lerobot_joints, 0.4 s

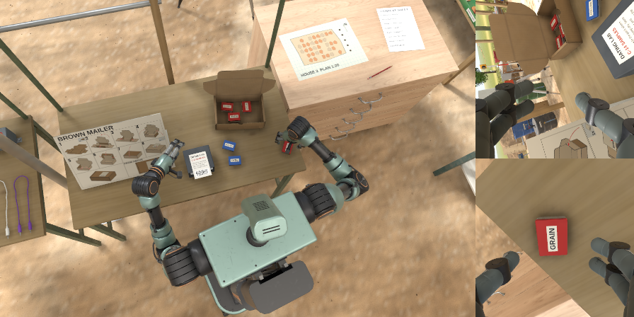R joints -5 48 123 44 -104 -23, 390 -386 72, 7 -8 -99, 70 72 0, 75, tips 0 -47 145, 12 46 147, -12 45 147. L joints 10 8 131 49 -89 -30, 502 94 251, 53 -69 -49, -25 43 -87, 44, tips 0 31 145, 12 -30 147, -12 -30 146. Torso joints 762. Base. Camera -11 163 1601, 27 -19 -95, -43 -90 6
{"right_j1.pos": -5.1, "right_j2.pos": 47.9, "right_j3.pos": 122.6, "right_j4.pos": 44.5, "right_j5.pos": -104.3, "right_j6.pos": -22.9, "right_grip.pos": 60, "right_thumb_x.pos": 0.0, "right_thumb_y.pos": -47.0, "right_thumb_z.pos": 145.4, "right_index_x.pos": 11.5, "right_index_y.pos": 46.1, "right_index_z.pos": 146.9, "right_middle_x.pos": -11.5, "right_middle_y.pos": 45.1, "right_middle_z.pos": 146.7, "left_j1.pos": 9.6, "left_j2.pos": 7.7, "left_j3.pos": 131.3, "left_j4.pos": 49.2, "left_j5.pos": -88.8, "left_j6.pos": -30.0, "left_grip.pos": 35, "left_thumb_x.pos": 0.0, "left_thumb_y.pos": 30.7, "left_thumb_z.pos": 145.0, "left_index_x.pos": 11.5, "left_index_y.pos": -30.2, "left_index_z.pos": 146.6, "left_middle_x.pos": -11.5, "left_middle_y.pos": -29.8, "left_middle_z.pos": 146.3, "t1.pos": 761.7, "forward.pos": 0.0, "left.pos": 0.0, "turn_left.pos": 0.0}

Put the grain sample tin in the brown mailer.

{"right_j1.pos": -7.8, "right_j2.pos": 43.4, "right_j3.pos": 119.0, "right_j4.pos": 38.7, "right_j5.pos": -100.6, "right_j6.pos": -27.2, "right_grip.pos": 32, "right_thumb_x.pos": 0.0, "right_thumb_y.pos": -29.6, "right_thumb_z.pos": 145.4, "right_index_x.pos": 11.5, "right_index_y.pos": 28.2, "right_index_z.pos": 146.9, "right_middle_x.pos": -11.5, "right_middle_y.pos": 29.6, "right_middle_z.pos": 146.8, "left_j1.pos": 9.5, "left_j2.pos": 7.7, "left_j3.pos": 131.3, "left_j4.pos": 49.2, "left_j5.pos": -88.8, "left_j6.pos": -30.0, "left_grip.pos": 35, "left_thumb_x.pos": 0.0, "left_thumb_y.pos": 30.8, "left_thumb_z.pos": 145.0, "left_index_x.pos": 11.5, "left_index_y.pos": -30.2, "left_index_z.pos": 146.5, "left_middle_x.pos": -11.5, "left_middle_y.pos": -29.9, "left_middle_z.pos": 146.3, "t1.pos": 761.7, "forward.pos": 0.1, "left.pos": 0.3, "turn_left.pos": 0.0}
